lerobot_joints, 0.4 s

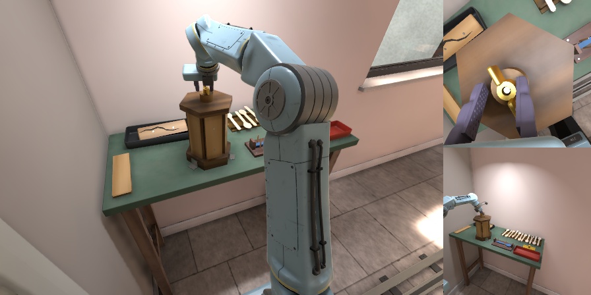R joints 20 25 31 68 -50 76 -168, 665 -45 1330, 46 -18 -87, -36 -93 0, 36. Torso joints 593. Base. Head -21 38. Camera 21 154 1593, 74 -28 -61, -35 -94 0
{"j1.pos": 20.0, "j2.pos": 24.7, "j3.pos": 30.9, "j4.pos": 68.5, "j5.pos": -49.5, "j6.pos": 76.0, "j7.pos": -167.8, "grip.pos": 50, "t1.pos": 592.9, "forward.pos": 0.0, "left.pos": 0.0, "turn_left.pos": 0.0, "pan.pos": -20.6, "tilt.pos": 37.9}

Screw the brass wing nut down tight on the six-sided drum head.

{"j1.pos": 20.0, "j2.pos": 24.9, "j3.pos": 31.0, "j4.pos": 68.6, "j5.pos": -49.3, "j6.pos": 75.6, "j7.pos": -167.7, "grip.pos": 0, "t1.pos": 592.9, "forward.pos": 0.0, "left.pos": -0.1, "turn_left.pos": 0.0, "pan.pos": -20.4, "tilt.pos": 37.9}
